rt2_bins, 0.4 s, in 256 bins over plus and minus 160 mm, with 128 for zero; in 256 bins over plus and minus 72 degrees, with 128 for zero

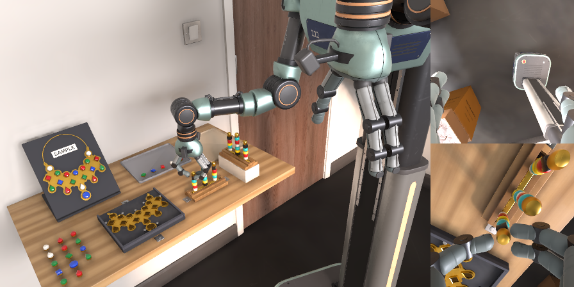R 469 -203 78, 0 0 -100, -83 56 0, 17, tips 0 -18 129, 12 17 131, -12 17 131. L 349 385 495, 0 0 -100, 0 -100 0, 126, tips 0 75 145, 12 -74 147, -12 -74 147. Base. Camera 630 745 739, -22 -84 -49, -95 29 -8

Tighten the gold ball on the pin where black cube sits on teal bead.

0 128 128 128 128 128 128 243 128 130 128 128 129 128 128 123 128 128 128 128 128 128 128 0 128 128 128 128 128 128 128 128 128 128 128 128
